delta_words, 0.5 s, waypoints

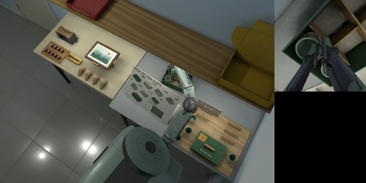R 168 1688 859, -2 100 3, 29 3 -96, 8. Base. Camera 1763, -6 92 39, 100 7 0

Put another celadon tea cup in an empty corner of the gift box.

R right 16 up 43 near 29 tipnear 1 cw 5 tipright 1 open 9 B500500500
